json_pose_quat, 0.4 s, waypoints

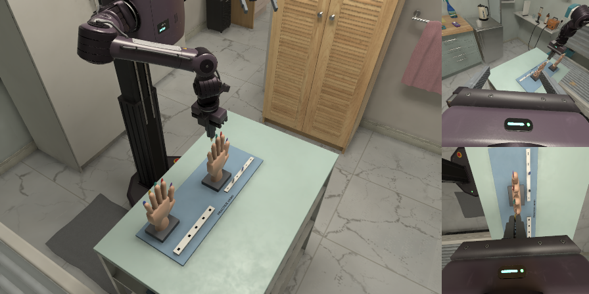R 484 -254 277, 0 7 -100, 100 -3 0, 2. L 416 218 518, 64 -65 -41, -69 -72 5, 110. Base. Camera 968 -987 1107, -36 60 -71, 86 52 0
{"right": {"position": [0.484, -0.254, 0.277], "rotation": [0.025, -0.718, -0.695, -0.025], "gripper": 0.002}, "left": {"position": [0.416, 0.218, 0.518], "rotation": [0.221, 0.784, -0.301, 0.496], "gripper": 0.110}, "base": [0.000, 0.000, 0.000]}

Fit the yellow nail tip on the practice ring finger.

{"right": {"position": [0.484, -0.253, 0.260], "rotation": [0.024, -0.718, -0.695, -0.025], "gripper": 0.000}}
